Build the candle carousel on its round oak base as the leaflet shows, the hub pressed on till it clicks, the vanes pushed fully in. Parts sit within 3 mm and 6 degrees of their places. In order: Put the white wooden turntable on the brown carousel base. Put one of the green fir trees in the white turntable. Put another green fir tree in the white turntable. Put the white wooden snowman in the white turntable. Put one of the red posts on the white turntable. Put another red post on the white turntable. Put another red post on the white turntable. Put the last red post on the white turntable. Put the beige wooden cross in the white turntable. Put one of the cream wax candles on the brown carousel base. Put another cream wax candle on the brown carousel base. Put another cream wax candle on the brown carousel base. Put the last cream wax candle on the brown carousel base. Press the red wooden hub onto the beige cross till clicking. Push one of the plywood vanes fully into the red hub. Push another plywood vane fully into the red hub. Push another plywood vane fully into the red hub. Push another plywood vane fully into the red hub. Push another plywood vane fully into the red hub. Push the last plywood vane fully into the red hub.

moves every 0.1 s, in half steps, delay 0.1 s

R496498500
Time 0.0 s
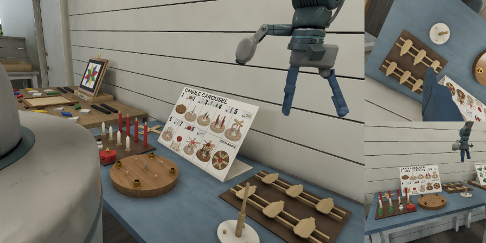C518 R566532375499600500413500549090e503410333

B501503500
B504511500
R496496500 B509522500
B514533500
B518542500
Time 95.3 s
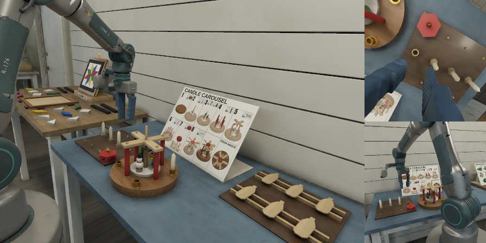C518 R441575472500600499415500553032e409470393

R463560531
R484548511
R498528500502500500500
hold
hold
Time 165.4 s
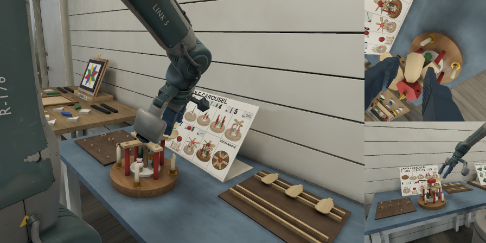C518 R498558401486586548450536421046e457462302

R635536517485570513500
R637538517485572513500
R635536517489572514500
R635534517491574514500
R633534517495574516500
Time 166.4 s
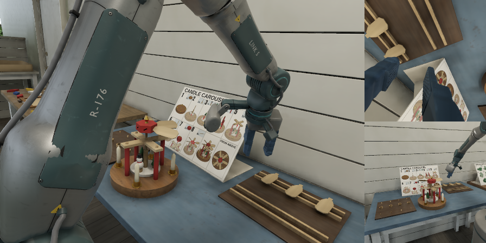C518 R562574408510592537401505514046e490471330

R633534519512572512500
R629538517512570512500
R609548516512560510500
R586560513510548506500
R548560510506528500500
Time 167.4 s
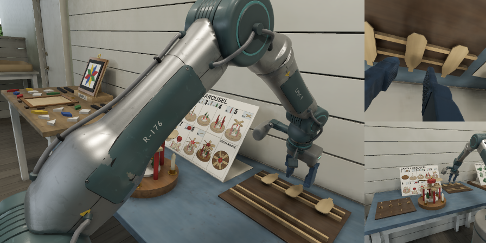C518 R601595413522591535436486575046e517491343

hold
hold
hold
R496496500
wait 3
R498520498
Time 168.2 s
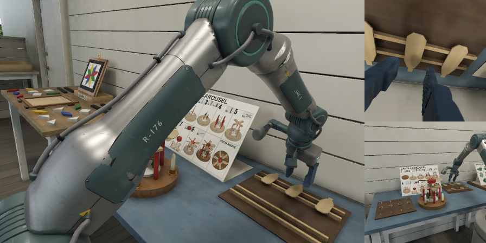C518 R600595414522591535436486575046e516491344

R500540496500502500500
R500548494
R502532494
R500526494500500498500
R502522494500500498482
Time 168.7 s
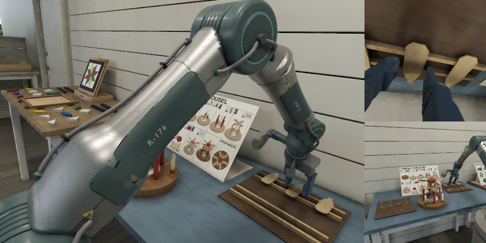C518 R601604413523591535436487576046e519495345

R500512496
hold
hold
R496494500
R496468500
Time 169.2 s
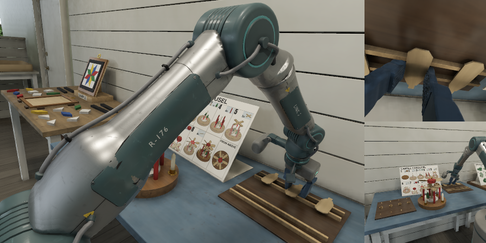C518 R601606412523591535436487576035e520495345

R498436500500500500492
R498398500
R496380500
R486368501498502500500
R470374505496506498500
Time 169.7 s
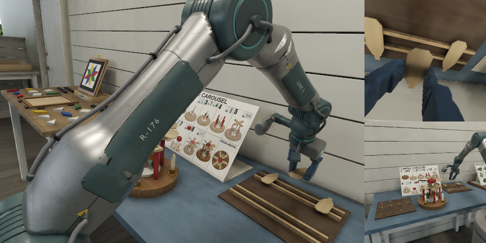C518 R601586412523591535436487576034e515489342

R436402510494516496500
R403432516492524496500
R381458519490528494500
R375468521488530494500
R373476519486532495500
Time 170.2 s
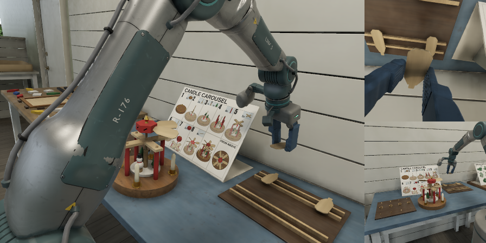C518 R581567416532591525450495586034e497477339

R373476519486532497500
R373476519488530498500
R373476519488530498500
R371476519488532498500
R371476519486532499500
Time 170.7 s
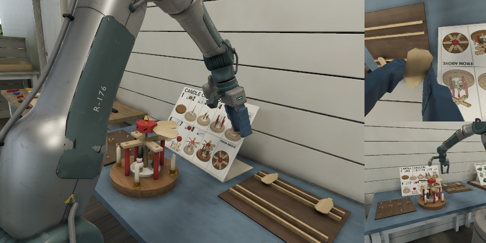C518 R547561421541591502478507597034e478471341

R371476519486532499500
R371478519486532501500
R371478519486532501500
R371478519486532503500
R369478519486532503500
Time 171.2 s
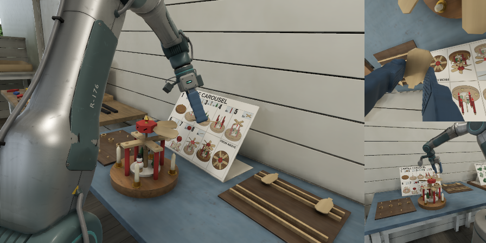C518 R518555426540590483502518598034e470473347

R369478517486532503500
R369476517486532505500
R369476519486532505500
R369478519486532507500
R369482519486532507500
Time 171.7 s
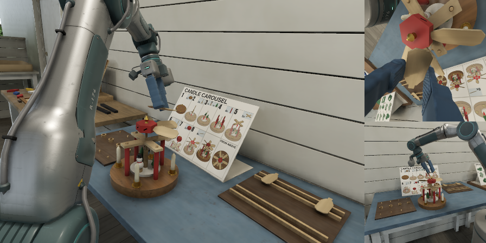C518 R486549431531587463528529592034e462480360

R371494517488532508500
R379512517488528508500
R414550511490520508500
R452582506494512506500
R484584499
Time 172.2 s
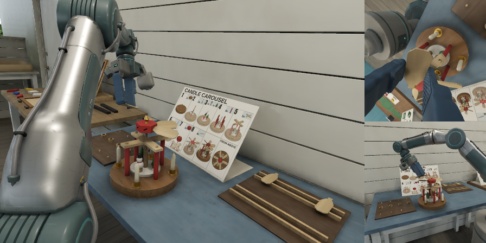C518 R459553436519584449546538580034e453491374

R496560498
R500530498
R500510498
hold
hold
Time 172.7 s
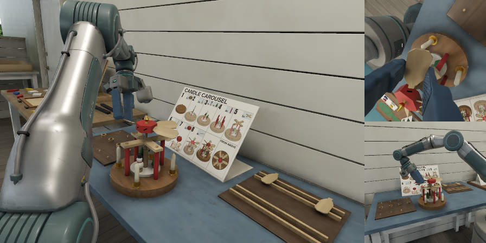C518 R458565436517584449546539579034e453493376

hold
hold
R502498496
R504498496
hold
R502496496
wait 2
R508496490502496500500
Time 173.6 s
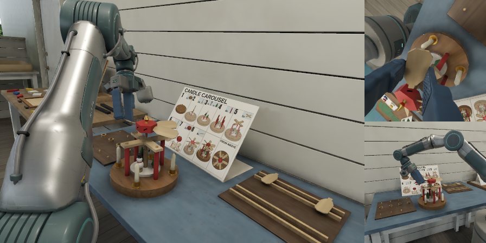C518 R458564436517584449546539579034e453493376

R517494485502494500500
R521492481
R521494483
R521498487
R518496489500498498500
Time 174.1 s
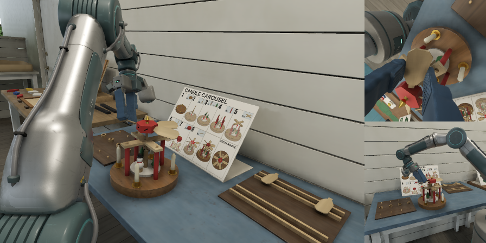C518 R462564433518584450544539581034e454490373

R512496490
R506498492
hold
R502500498
hold
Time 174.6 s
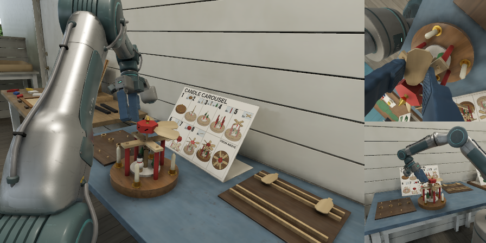C518 R464564432519584450544538581034e455489372

hold
hold
R500498496502498502500
R498496496
R496496496502496504500
R496498498502496502514
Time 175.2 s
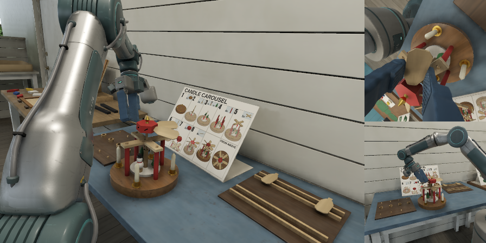C518 R464564432519585450543538582034e455488371

R498498498502496502500
hold
hold
R502494500
R500478510
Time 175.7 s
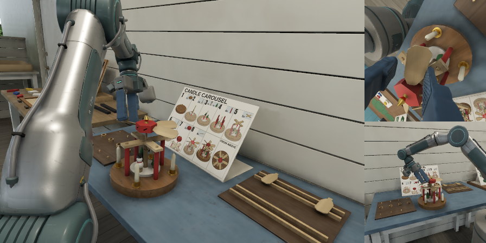C518 R464564432519585452540538583049e455488371

R497458522500500500497
R495426522
R502402512
R530400495502494498500
R563424482506486498500
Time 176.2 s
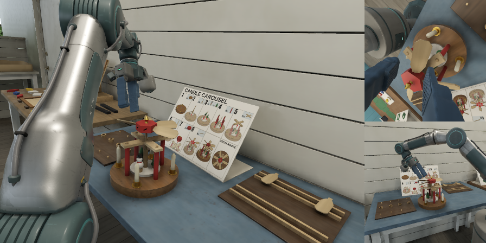C518 R463552436519585452540538583046e455490373

R595472472508480496500
R613514466510476496500
R621538465510474494500
R623542465510474496500
R621542467512474496500
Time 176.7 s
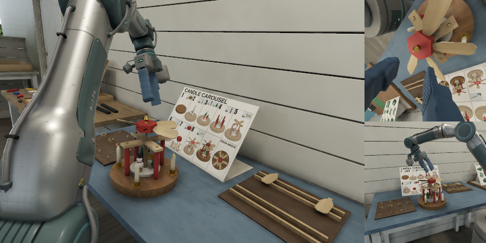C518 R486547430528588461527531591046e461480361

R623542467512474496500
R621540467514474497500
R621542467514474499500
R621542467514474499500
R621542467512472498500
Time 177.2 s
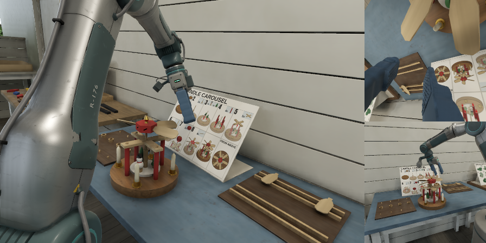C518 R519559421537591479504520598046e471473346

R619542467512472498500
R619542467512474498500
R619540469514474501500
R619540469514474501500
R619542467512474500500
